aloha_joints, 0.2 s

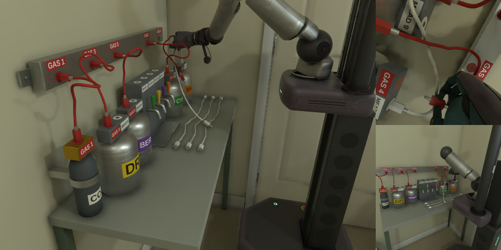R joints -25 56 -64 110 -15 -46 -23, 633 -260 293, 48 -83 -27, 86 50 0, 4, tips 17 33 107, 18 58 108, 6 45 63, -10 43 56, -22 42 51. Torso joints 699. Base. Camera 250 1084 508, 22 -88 -41, -97 -24 0
[-0.444, 0.969, -1.113, 1.912, -0.259, -0.802, -0.403, 0.04, 0.017, 0.033, 0.107, 0.018, 0.058, 0.108, 0.006, 0.045, 0.063, -0.010, 0.043, 0.056, -0.022, 0.042, 0.051, 0.699, 0.000, 0.000, 0.000]

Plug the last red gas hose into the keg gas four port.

[-0.447, 1.014, -1.111, 1.909, -0.205, -0.817, -0.409, 0.00, 0.019, 0.045, 0.100, 0.021, 0.046, 0.101, 0.006, 0.045, 0.063, -0.010, 0.043, 0.055, -0.022, 0.042, 0.051, 0.698, 0.000, 0.000, 0.000]
